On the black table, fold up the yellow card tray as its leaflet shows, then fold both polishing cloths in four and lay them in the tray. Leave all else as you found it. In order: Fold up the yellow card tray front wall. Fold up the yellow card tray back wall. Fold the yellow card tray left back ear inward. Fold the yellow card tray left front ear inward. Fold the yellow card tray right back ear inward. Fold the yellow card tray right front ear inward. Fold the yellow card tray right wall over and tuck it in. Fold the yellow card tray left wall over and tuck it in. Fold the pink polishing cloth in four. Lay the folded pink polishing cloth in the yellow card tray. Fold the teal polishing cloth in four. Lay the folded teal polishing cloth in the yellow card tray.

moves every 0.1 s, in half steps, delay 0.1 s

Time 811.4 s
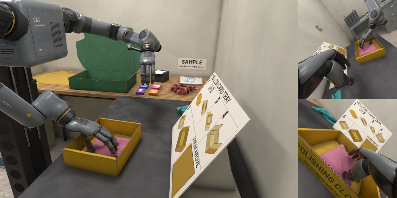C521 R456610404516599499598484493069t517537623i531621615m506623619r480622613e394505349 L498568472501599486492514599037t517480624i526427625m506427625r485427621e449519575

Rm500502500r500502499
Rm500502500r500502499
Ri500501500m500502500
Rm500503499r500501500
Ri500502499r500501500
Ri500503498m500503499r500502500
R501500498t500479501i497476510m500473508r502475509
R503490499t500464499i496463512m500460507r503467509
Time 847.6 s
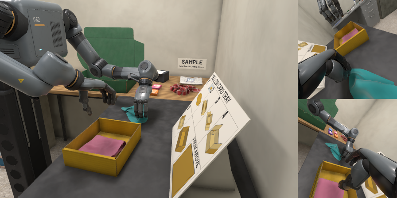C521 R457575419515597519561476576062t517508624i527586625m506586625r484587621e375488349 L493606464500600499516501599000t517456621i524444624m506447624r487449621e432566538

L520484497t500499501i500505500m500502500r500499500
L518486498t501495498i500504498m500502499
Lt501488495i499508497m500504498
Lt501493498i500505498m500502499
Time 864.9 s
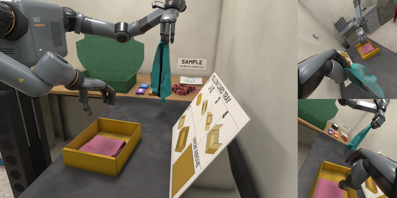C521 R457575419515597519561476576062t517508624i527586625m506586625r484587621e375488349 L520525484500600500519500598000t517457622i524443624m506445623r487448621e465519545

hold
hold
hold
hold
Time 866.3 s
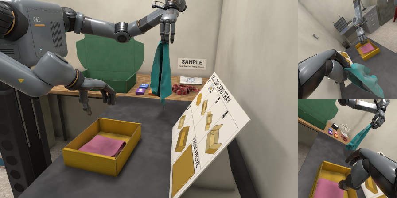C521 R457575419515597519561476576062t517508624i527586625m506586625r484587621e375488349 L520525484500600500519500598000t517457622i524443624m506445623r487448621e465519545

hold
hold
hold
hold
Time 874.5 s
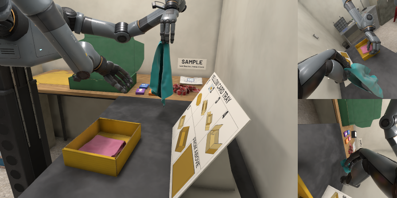C521 R477570456571571498505498600035t517521624i526572624m506573625r485573621e425477369 L520525484500600500519500598000t517457622i524443624m506445623r487448621e465519545

R521502525502484477500
R522500526502484477500
R523500524502484477500
R524502522503486480500
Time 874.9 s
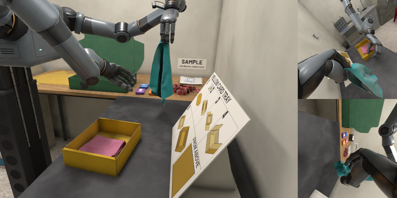C521 R481570461580559507494497600035t517521624i526572624m506573625r485573621e427484368 L520525484500600500519500598000t517457622i524443624m506445623r487448621e465519545

R523502519503486482500
R523502519501486481500
R523502519501486481500e514524509
R521502519503486482500e514518509
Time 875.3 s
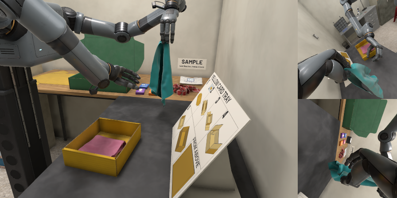C521 R487570466587545517482497598035t517521624i526572624m506573625r485573621e430492369 L520525483500600500519500598000t517457622i524443624m506445623r487448621e465519545

R522500517503486482500
R520502514502488484500
R520502514501490485500
R518502513501490485500
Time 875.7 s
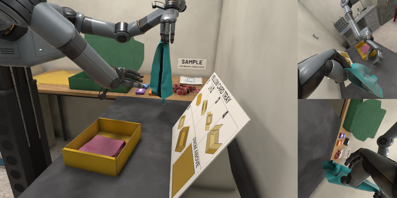C521 R492569470590534526473498596035t517521624i526572624m506573625r485573621e433495371 L520525483500600500519500598000t517457622i524443624m506445623r487448621e465519545

R519500511501490485500
R515500510500490487500
R511500506
R504500501501498498500
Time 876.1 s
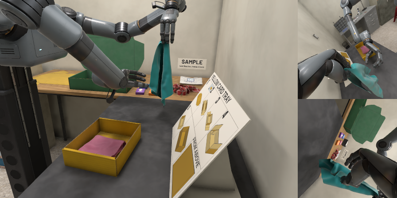C521 R496570472591526532467501594035t517521624i526572624m506573625r485573621e435496374 L520525484500600500519500598000t517457622i524443624m506445623r487448621e465519545

hold
hold
hold
hold
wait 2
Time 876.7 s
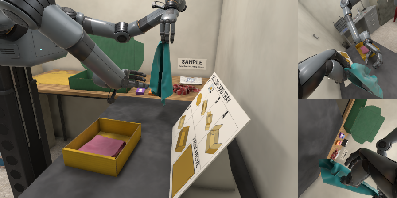C521 R496569472591526532467500594035t517521624i526572624m506573625r485573621e435496374 L520525484500600500519500598000t517457622i524443624m506445623r487448621e465519545

hold
hold
hold
hold
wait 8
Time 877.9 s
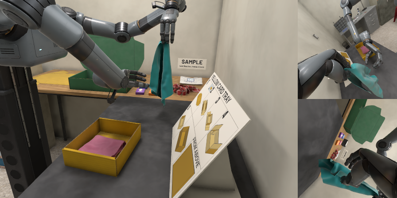C521 R496569472591526532467500594035t517521624i526572624m506573625r485573621e435496374 L520525484500600500519500598000t517457622i524443624m506445623r487448621e465519545

hold
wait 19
R500500500
R505502504
R511504506
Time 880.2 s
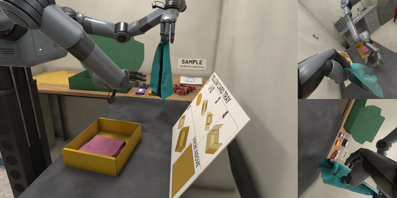C521 R496570472591526532467500594035t517521624i526572624m506573625r485573621e435496374 L520525483500600500519500598000t517457622i524443624m506445623r487448621e465519545

R518506509
R522508510
R523508513
R524508511
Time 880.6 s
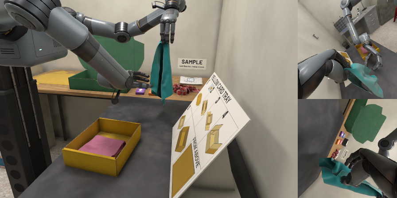C521 R500571475591526532467500594035t517521624i526572624m506573625r485573621e438498378 L520525484500600500519500598000t517457622i524443624m506445623r487448621e465519545

R522506510
R520506510
R516504508
R513504505
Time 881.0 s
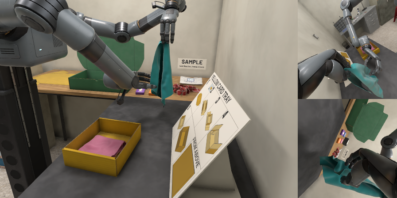C521 R504572477591526532467500594035t517521624i526572624m506573625r485573621e440499380 L520525484500600500519500598000t517457622i524443624m506445623r487448621e465519545

hold
hold
R500500500
hold
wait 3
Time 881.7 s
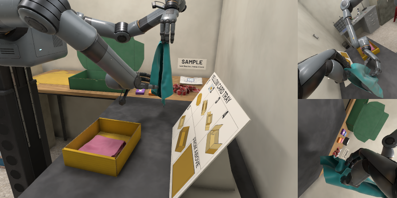C521 R506573477591526532467500594035t517521624i526572624m506573625r485573621e441499382 L520525484500600500519500598000t517457622i524443624m506445623r487448621e465519545

hold
hold
hold
hold
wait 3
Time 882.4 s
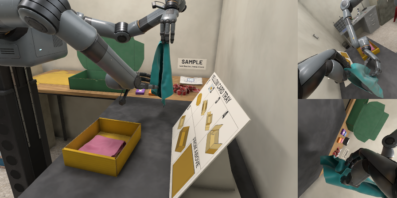C521 R506573477591526532467500594035t517521624i526572624m506573625r485573621e441499382 L520525484500600500519500598000t517457622i524443624m506445623r487448621e465519545

hold
hold
hold
hold
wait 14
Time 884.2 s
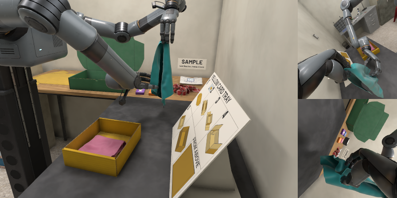C521 R506573477591526532467500594035t517521624i526572624m506573625r485573621e441499382 L520525484500600500519500598000t517457622i524443624m506445623r487448621e465519545

hold
hold
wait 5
Rt500504500i500499501m500497500r500498500
Rt500506500i500496501m500494500r500495500
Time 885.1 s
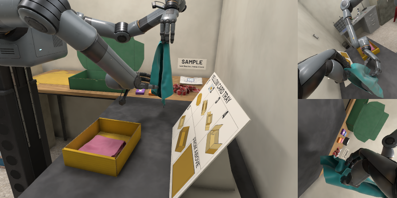C521 R506573477591526532467500594035t517521624i526573624m506573625r485573621e441499382 L520525484500600500519500598000t517457622i524443624m506445623r487448621e465519545

Rt500506500i500495500m500494500
Rt500505500i499493500m500494500r500495500
Rt500505500i499493500m500494500r500495500
Rt500505500i499494500m500494500r500495500
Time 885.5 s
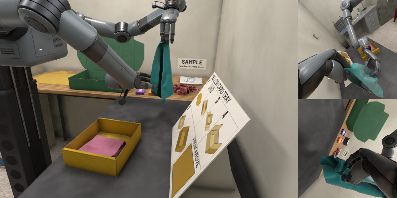C521 R506573477591526532467500594019t517528624i525565625m506564625r486566621e441499382 L520525484500600500519500598000t517457622i524443624m506445623r487448621e465519545

Rt500505499i499493499m500494499r500495500
Rt500505499i499493499m500494499r500495500
Rt500504500i499494500m500494500r500495500
Ri500495500m500495500r500495500
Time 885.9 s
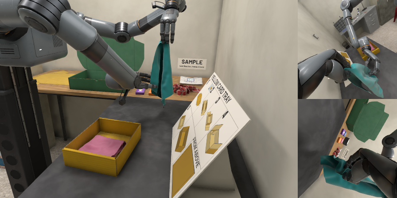C521 R506573477591526532467500594006t517534623i524557625m506556625r486560621e441499382 L520525484500600500519500598000t517457622i524443624m506445623r487448621e465519545

Rt500503500i500495500m500495500r500495500
Rt500505500i500496500r500495500
Rr500495500
Rt500505500i500495499m500495500r500495500
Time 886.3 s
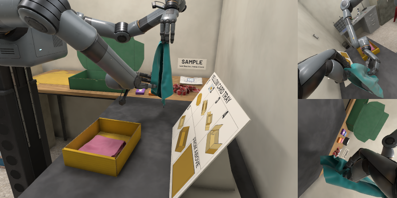C521 R506573477591526532467500594000t517537624i524553625m506552625r487554621e441499382 L520525484500600500519500598000t517457622i524443624m506445623r487448621e465519545

Rt500506500r500495500
Rr500495500
Rt500511497i499493498m500496498
Rt502519494i499488496m500494497
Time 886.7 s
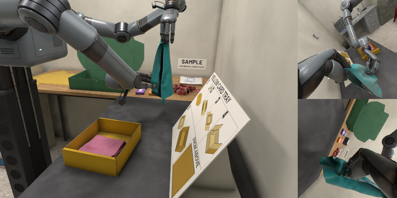C521 R506573477591526532467500594000t517537625i524552625m506550626r487548621e441499382 L520525484500600500519500598000t517457622i524443624m506445623r487448621e465519545

Rt502524491i499485494m500492496
hold
hold
hold
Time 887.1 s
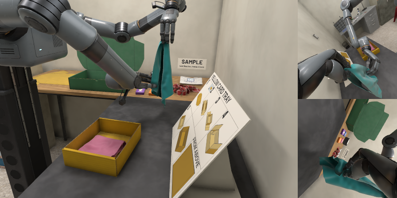C521 R506573477591526532467500594000t517538625i524551625m506550626r487547621e441499382 L520525484500600500519500598000t517457622i524443624m506445623r487448621e465519545

hold
hold
R489496500500502504500 L498500499
R480494503498504510500 L497502497
R473492503499506515500 L495502496
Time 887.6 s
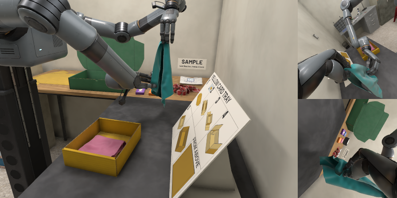C521 R504573477591528531468499595000t517538625i524551625m506550626r487547621e440499380 L520525483500600500519500598000t517457622i524443624m506445623r487448621e464519545

R471490504499506515500e492486488 L493504495
R467488503498506516500 L494504493
R466486504499506519500 L496504494
R466484504499506521500 L494506493
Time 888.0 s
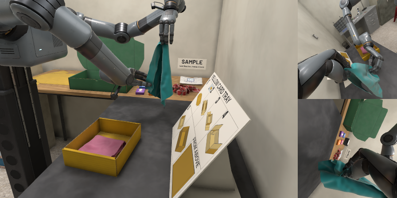C521 R498571478588539527472497596000t517538625i524551625m506550626r487547621e438496377 L519526482500600500519500598000t517457622i524443624m506445623r487448621e464520545

R464482504499506521500 L494506493
R462480505500508523500 L494506493
R463478507500508523500 L492506493
R464476506499508525500 L492506493
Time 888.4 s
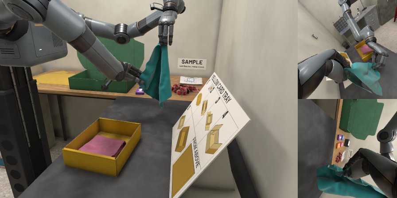C521 R490567478581554522478494597000t517538625i524551625m506550626r487547621e436489376 L518527481500600500519500598000t517457622i524443624m506445623r487448621e464522545

R464472506499510525500 L493506491
R464470506496510526500 L493506491
R464470506496510526500 L493508491
R466470506498510527500 L493508491
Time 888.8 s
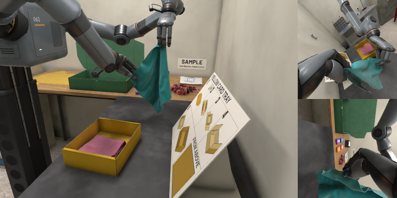C521 R482562479571569516486492599000t517538625i524551625m506550626r487547621e435476380 L516529479500600500519500598000t517457622i524443624m506445623r487448621e463523545

R468468505498510527500 L493508491
R468466505498510527500 L493506491
R470464506498510527500 L491506490
R473464505498510527500 L491506490
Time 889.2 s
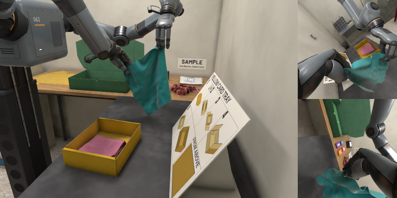C521 R475557480558581511494491599000t517538625i524551625m506550626r487547621e432467383 L515530477500600500519500598000t517457622i524443624m506445623r487448621e463524545

R474464505498510527500 L492506493
R479464505498508527500 L494506493
R479464505498508527500 L495508492
R482464504499510525500 L493508491
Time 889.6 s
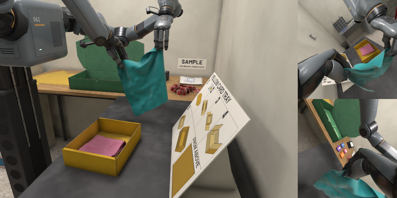C521 R468549481539592505503493600000t517538625i524551625m506550626r487547621e425454387 L513532475500600500519500598000t517457622i524443624m506445623r487448621e463526545

R483466504499510525500 L493506491
R486466503498508523500 L494504493
R489468502498506523500 L494504493
R490470503499506521500 L494506493
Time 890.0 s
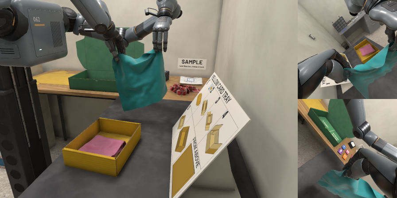C521 R464542481522598502511495599000t517538625i524551625m506550626r487547621e420447391 L512533474500600500519500598000t517458622i524443624m506445623r487448621e462527545

R492472504499508521500e488486510 L494506493
R493474502499506519500e491488507 L494504493
R496476500498506516500e490488509 L496504494
R496478500499506515500e490488509 L496504494
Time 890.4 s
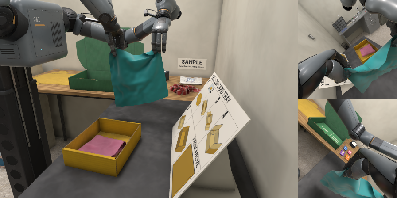C521 R462536482507600501516498599000t517538625i524551625m506550626r487547621e418443393 L511534472500600500519500598000t517457622i524443624m506445623r487448621e462528545

R497482501500504511500 L497504497
R499488502500502506500
hold
L498500499
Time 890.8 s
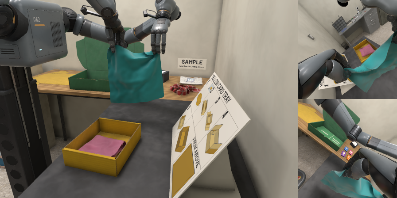C521 R461533482500600500519500598000t517538625i524551625m506550626r487547621e417442394 L510535472500600500519500598000t517458622i524443624m506445623r487448621e462528544

hold
R498500499
hold
hold
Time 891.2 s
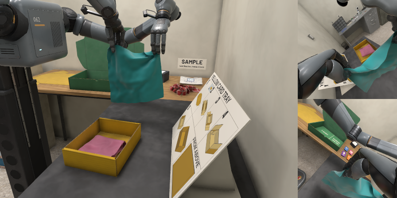C521 R461533482500600500519500598000t517538625i524551625m506550626r487547621e417442394 L510535471500600500519500598000t517457622i524443624m506445623r487448621e462528545

hold
hold
hold
hold
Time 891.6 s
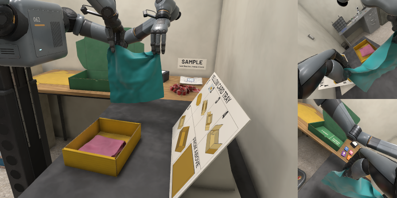C521 R461533482500600500519500598000t517538625i524551625m506550626r487547621e417442394 L510535472500600500519500598000t517457622i524443624m506445623r487448621e462528545

hold
hold
hold
hold
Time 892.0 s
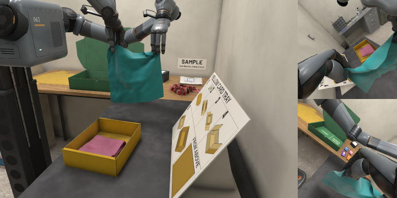C521 R461533482500600500519500598000t517538625i524551625m506550626r487547621e417442394 L510535472500600500519500598000t517457622i524443624m506445623r487448621e462528545

hold
hold
R498500499 L503500499
R496500500 L504500500
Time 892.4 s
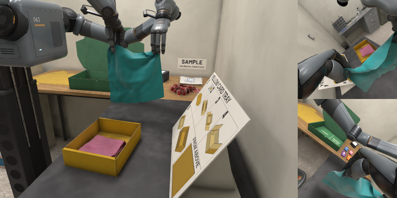C521 R461533482500600500519500598000t517538625i524551625m506550626r487547621e417442394 L510535471500600500519500598000t517458622i524443624m506445623r487448621e462528544

R496500500 L504500500
R495500502 L504500500
R495500502 L504500500
R496500500 L503498499
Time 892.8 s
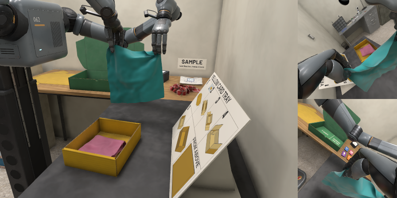C521 R460534482500600500519500598000t517538625i524551625m506550626r487547621e416442394 L511535471500600500519500598000t517457622i524443624m506445623r487448621e462528544

L501498498
hold
hold
hold
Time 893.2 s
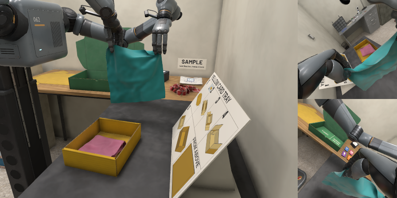C521 R460534482500600500519500598000t517538625i524551625m506550626r487547621e416442394 L512535471500600500519500598000t517458622i524443624m506445623r487448621e462528544

hold
hold
hold
L500500500
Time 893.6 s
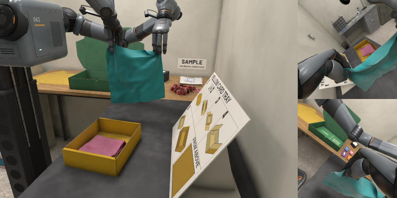C521 R460534482500600500519500598000t517538625i524551625m506550626r487547621e416442394 L512535471500600500519500598000t517458622i524443624m506445623r487448621e462528544

hold
hold
hold
hold
